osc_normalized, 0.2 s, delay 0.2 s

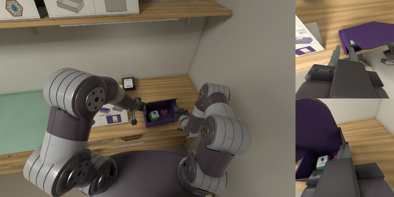R 468 -199 144, 93 18 -33, 20 -98 0, 2. L 415 43 222, 47 -19 -86, -26 -96 7, 30. Base. Head 0 52. Camera 16 -1 823, 61 0 -79, 0 -100 0

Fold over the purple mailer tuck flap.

[0.000, 0.000, 0.000, 0.000, 0.000, 0.000, 1.00, 0.084, -0.022, 0.117, 0.122, 0.026, -0.187, 0.36, 0.000, 0.000, 0.000, 0.000, 0.000]
